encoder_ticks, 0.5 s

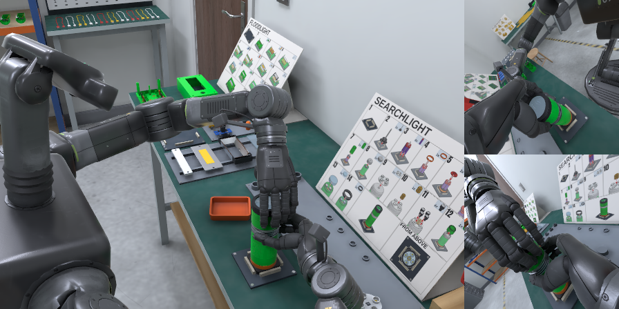R joints 58 51 -55 107 -55 35 -159, 465 -45 909, -40 88 -25, 91 42 1, 50, tips 18 15 124, 23 81 126, 5 79 125, -12 77 121, -27 75 109. L joints 97 16 -68 81 112 -87 -48, 463 -38 952, 0 1 -100, 45 89 1, 51, tips 9 -14 124, 23 -80 125, 4 -80 125, -12 -73 122, -28 -75 109. Torso joints 179. Base. Camera 33 -611 1533, 44 72 -53, 85 -52 0
2709,2630,1422,3265,1424,2450,234,50,18,15,124,23,81,126,5,79,125,-12,77,121,-27,75,109,3153,2226,1277,2969,3327,1054,1498,51,9,-14,124,23,-80,125,4,-80,125,-12,-73,122,-28,-75,109,179,0,0,2048

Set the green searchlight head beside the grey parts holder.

2708,2631,1415,3265,1418,2449,239,36,18,64,105,21,52,118,4,63,121,-11,71,120,-27,75,109,3236,2339,1168,3260,2988,1259,2344,37,19,-20,124,20,-76,125,4,-75,125,-12,-73,122,-28,-74,109,179,0,0,2048
